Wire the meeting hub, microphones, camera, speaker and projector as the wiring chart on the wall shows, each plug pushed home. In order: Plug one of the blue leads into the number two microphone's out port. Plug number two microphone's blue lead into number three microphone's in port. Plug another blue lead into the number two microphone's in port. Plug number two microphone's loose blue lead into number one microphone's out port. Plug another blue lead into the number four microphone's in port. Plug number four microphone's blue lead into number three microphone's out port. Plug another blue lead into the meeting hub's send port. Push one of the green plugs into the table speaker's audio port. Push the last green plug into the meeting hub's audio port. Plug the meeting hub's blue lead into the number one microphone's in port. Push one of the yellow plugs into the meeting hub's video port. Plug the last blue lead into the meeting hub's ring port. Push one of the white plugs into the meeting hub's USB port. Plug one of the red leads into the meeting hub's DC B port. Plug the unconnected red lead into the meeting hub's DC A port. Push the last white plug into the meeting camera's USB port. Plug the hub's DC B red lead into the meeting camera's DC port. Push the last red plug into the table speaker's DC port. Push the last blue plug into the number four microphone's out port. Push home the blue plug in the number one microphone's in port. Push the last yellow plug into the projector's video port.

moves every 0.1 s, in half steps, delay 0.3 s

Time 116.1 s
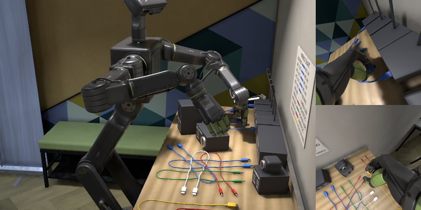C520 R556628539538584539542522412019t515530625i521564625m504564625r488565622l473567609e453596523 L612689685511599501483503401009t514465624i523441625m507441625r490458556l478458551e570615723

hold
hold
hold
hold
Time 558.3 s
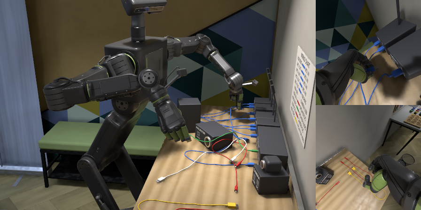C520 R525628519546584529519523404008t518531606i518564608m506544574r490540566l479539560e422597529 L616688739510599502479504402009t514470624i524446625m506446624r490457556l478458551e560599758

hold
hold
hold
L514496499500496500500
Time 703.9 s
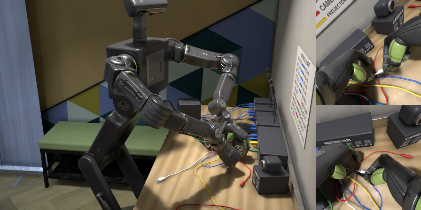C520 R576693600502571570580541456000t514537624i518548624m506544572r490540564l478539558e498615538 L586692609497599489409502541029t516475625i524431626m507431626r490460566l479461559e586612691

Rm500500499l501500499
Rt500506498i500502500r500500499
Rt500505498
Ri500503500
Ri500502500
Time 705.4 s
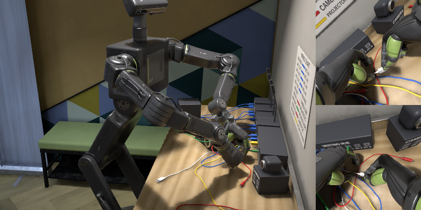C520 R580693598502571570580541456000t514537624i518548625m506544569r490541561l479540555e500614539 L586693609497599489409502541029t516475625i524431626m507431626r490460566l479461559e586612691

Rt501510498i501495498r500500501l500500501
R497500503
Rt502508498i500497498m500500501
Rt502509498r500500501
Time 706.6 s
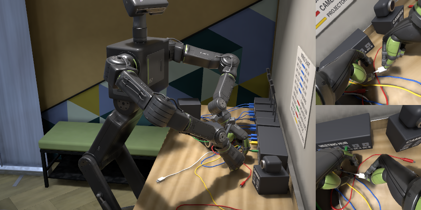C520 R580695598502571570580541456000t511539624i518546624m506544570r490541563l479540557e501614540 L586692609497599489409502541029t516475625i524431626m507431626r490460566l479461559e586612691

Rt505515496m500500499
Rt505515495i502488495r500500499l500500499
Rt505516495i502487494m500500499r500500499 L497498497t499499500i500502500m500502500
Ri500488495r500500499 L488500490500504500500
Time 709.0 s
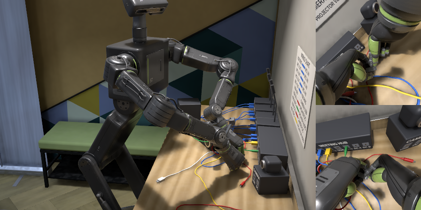C520 R580695598502571570580541456000t507548623i518544623m506544569r490541562l479540556e501615540 L580698603498599490412503548018t515472625i524438626m507439626r490460566l479461559e584616684

Rt511529484i505475484m500500498r500501498l500501498 Lt501483495i498510497m499507496
Rt511528484i505476484r500500497l500500498 Lt504463484i496521492m498516491r500499498l500499498
Rt506491504i497514505r500500497l500500498 Lt507448468i495528486m497524483r500500497l501500497
Rm500499501r500500501l500499501 Lt507448467i495527485m498525483l501500497
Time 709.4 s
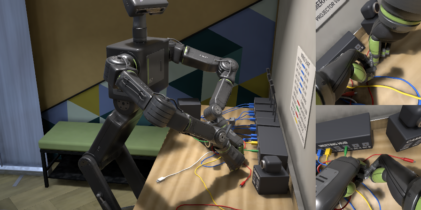C520 R580695598502571570580541456000t508552621i519539621m506544571r490541564l479540558e501615540 L581697603499599489412504547017t515473625i524439626m507444626r490460566l479461559e584616684

Rt510522488i504483488m500499500r500500501l501500500 Lr500500497l501499497
Rt509518492i504486492m500500497r500500497l501501498 Lm498525484r500500497l501500498
Rt508509498i502496498m500500497r500500497 Li495527486l500500498
Rt506498502i500507503m500500497 Lr500499497l500500498
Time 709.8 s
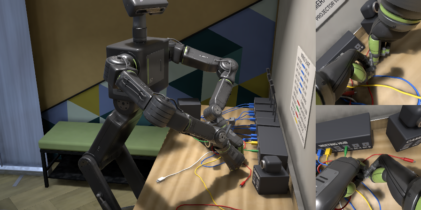C520 R580695598502571570580541456000t508551621i519540621m506544570r490541561l478540556e501615540 L581698603498599490412503547010t516469624i523443625m506444625r490460563l479461556e584616684

Rt506494504i500511504m500500497r500501497l500500498
Rr500501498l500501498
R497496500t505496503m500499498r499501500l500501500 Lr500499498l500499498
R492488493t505497502m500498500r500500502l500500502
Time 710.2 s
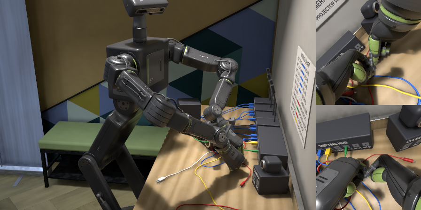C520 R580695598502571570580541456000t508551621i519539620m506546568r490541559l479541553e501615540 L581698603498599489412503547010t516469624i523443625m506444625r490460559l479460554e584616684

R489478482i501507503r500500502l500499502
R481470467t504495502i500508503m500498502r500499503l501499503 Lt508450467r500499499l500499499
R473466458i501508503m500498503r500499503l501499503
R468466454t503496501r500499503
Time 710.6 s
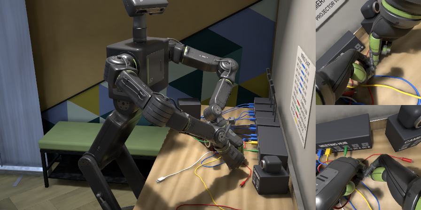C520 R579694597502571570580541456000t508549623i519541621m506545567r490542559l478541553e501614539 L581698603498599489412503547010t516469624i523443625m506444625r490459557l478459552e584616685

R470466455t503498501i501506503
R475472465i501504502
R484480478m501500500r500501499l500500499
R492490491t502497501i501505502
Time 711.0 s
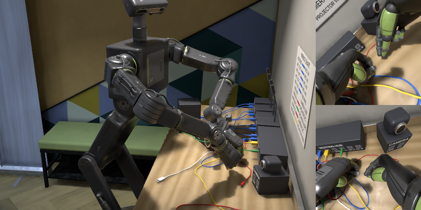C520 R574687587502571570580541456000t509548623i520544621m506544569r490540562l479540556e493609534 L581698603498599489412503547010t517468624i523443625m506444625r490458556l478459551e584616685

hold
Rm500500501
Rt502498500i501503501m499500500
hold
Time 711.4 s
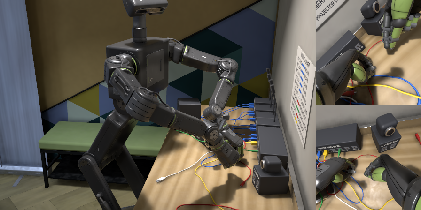C520 R571684583502571570580541456000t509548623i521545622m507544569r490541562l479540556e487606531 L581698603498599490412503547010t517468624i523443625m506444625r490458556l478459551e584616685

Rm500500499
Rr500500499
Rt501498501l500500499
L500496503
L499478504500496500500
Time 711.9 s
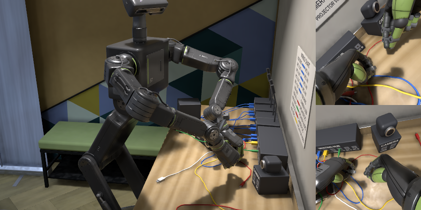C520 R571684583502571570580541456000t509548623i521546622m506544569r490541561l479540556e487606531 L581698603498599490412503547010t517468624i523443625m506444625r490458556l478459551e584616685

L496458510500490503500
L493444520502474507500e507470501
L492444530502460510500e506472500
L494454534504450511500
L498468536504446511500t506451468i495528484m498525483r499499499
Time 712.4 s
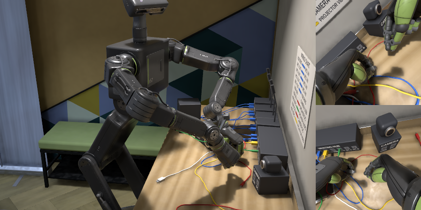C520 R571684582502571571580541457000t509547623i521546622m507544569r490541561l478540555e487606531 L580694604498599490410503544010t517468624i523443625m506444625r490458556l478459551e585614685

L504478530502446507500
L509482526500444506500
L514484523500444503500
L517488520500442500500
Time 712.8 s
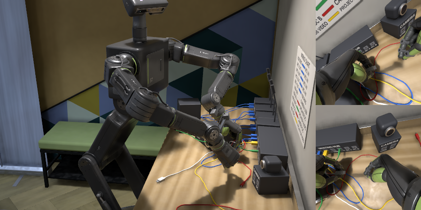C520 R571684583502571570580541456000t509547623i521546622m507544569r490541561l478540555e487606531 L579684610494599490401495511010t517468624i523443625m506444625r490458556l478459551e586611685

L521490518501442498500
L521492518501444498500e494498474
L521494518501444498500e495486469
L522494517503442497500e495478469
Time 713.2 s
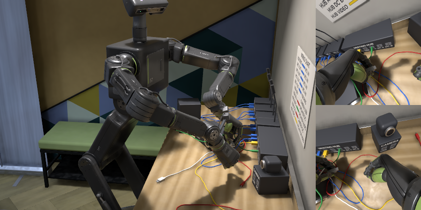C520 R571684583502571570580541456000t509547623i521546622m507544569r490541561l478540555e487606531 L583681615496599488405493470010t516468624i523443625m506444625r489457556l478458551e585612683

L522494517503442497500e494486471
L521498518505444497500e492490472
L520502520505444497500e491490468
L521508518507446495500e488492465
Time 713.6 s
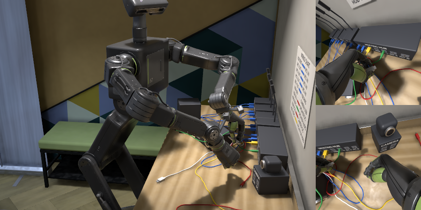C520 R571684583502571570580541456000t509547623i521546622m507544569r490541561l478540555e487606531 L588680618503599489426494433010t516468624i523443625m506444625r489457556l478458551e584610677

L524524518508448497500e485508466
Re504498501 L522536514507458498500
L518538510504474498500
R499496504 L512528505501490498500
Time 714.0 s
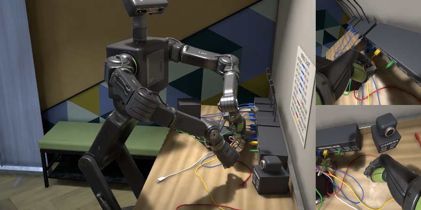C520 R571684582502571570580541456000t509547623i521546622m507544569r490541561l478540555e487606531 L593681622509599495460500408010t516468624i523443625m506444625r489457556l478458551e582608671

Rt502499501 L505516504
L500504503500500500500
Lt507448467i494530485m498527483
hold
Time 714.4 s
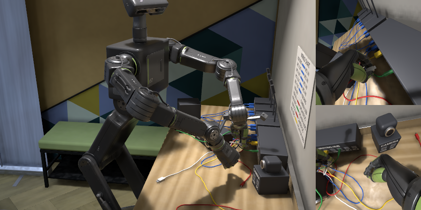C520 R571684582502571570580541456000t509547623i521546622m507544569r490541561l478540555e488605531 L597689624511599501480504402010t516468624i523443625m506444625r489457556l478458551e579613666

hold
Lt507447466i493531484m497528482
hold
hold
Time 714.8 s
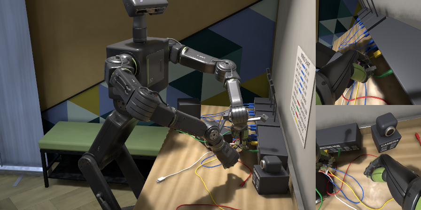C520 R571684583502571570580541457000t509547623i521546622m507544569r490541561l478540555e488605531 L597690624511599502481504402010t516469624i524443626m506444625r489457556l478458551e578614666

L515494505
L530492505t508446465i493531483m497529482
L536492502
L528494501
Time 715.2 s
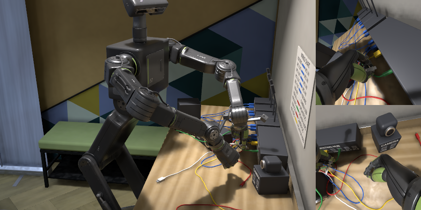C520 R571684583502571570580541456000t509547623i521546622m507544569r490541561l478540555e488605531 L597690624511599502480504402010t516469624i524444626m507445625r489457556l478458551e578613666

L517496502
hold
hold
hold
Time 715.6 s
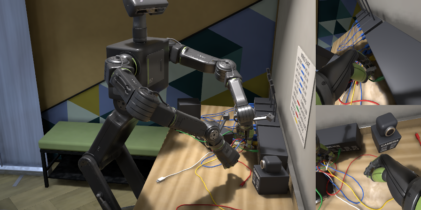C520 R571684583502571570580541456000t509547623i521546622m507544569r490541561l478540555e488605531 L604689624511599502480504402010t517469624i524444626m506445626r489457556l478458551e578613665

hold
L497500503498502493500
L497500503496504489500
L499500504496504486500
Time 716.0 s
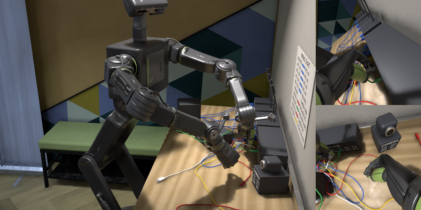C520 R571684583502571570580541457000t509547623i521546622m507544569r490541561l478540555e488605531 L605688624511599502480504402010t517469624i524444626m506445626r489457556l478458551e578613665

L498502506496504483500
L498502506496504483500
L499502504497504485500
hold
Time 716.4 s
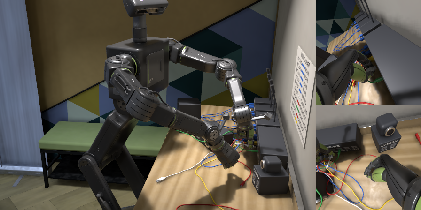C520 R571684583502571570580541456000t509547623i521546622m507544569r490541561l478540555e488605531 L605689624521598499478503403010t517469624i524444626m506445626r489457556l478458551e579612667

hold
hold
L503498503
L510498501
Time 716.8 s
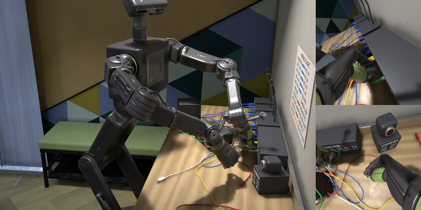C520 R571684583502571570580541456000t509547623i521546622m507544569r490541561l478540555e488605531 L605690624528596497476504403010t517469624i524444626m506445626r489457556l478458551e579612668

L510498501500502500500
L507498501
L507496501
L509498502
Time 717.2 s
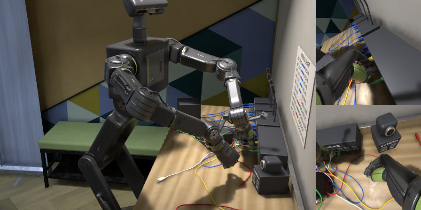C520 R571684583502571570580541456000t509547623i521546622m507544569r490541561l478540555e488605531 L607690624527596497476504403010t517469624i524444626m506445626r489457556l478458551e579612667

L509498502
L510500504
Rt501498500i501502501
hold
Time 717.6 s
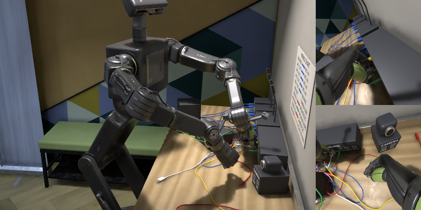C520 R571684582502571570580541456000t509547623i521546622m507544569r490541561l478540555e488605531 L607689623527596497476504403010t517470624i524444626m506446626r489457556l478458551e579612667

hold
hold
Ri500502501
hold
